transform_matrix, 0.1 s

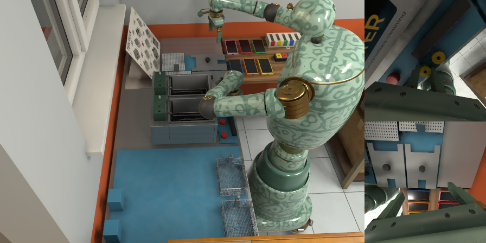R 587 -340 192, 0 0 -100, 70 -71 0, 110. L 343 4 23, -1 0 -100, -51 -86 0, 25. Base. Camera 20 1121 1226, 31 -59 -75, -89 -46 -1
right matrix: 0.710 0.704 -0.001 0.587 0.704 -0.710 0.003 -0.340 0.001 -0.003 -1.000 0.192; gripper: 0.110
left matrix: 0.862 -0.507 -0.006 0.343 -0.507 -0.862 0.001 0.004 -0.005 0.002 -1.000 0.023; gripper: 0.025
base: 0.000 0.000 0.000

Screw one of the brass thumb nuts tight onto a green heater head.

left matrix: 0.862 -0.507 -0.006 0.343 -0.507 -0.862 0.001 0.004 -0.006 0.002 -1.000 0.024; gripper: 0.000
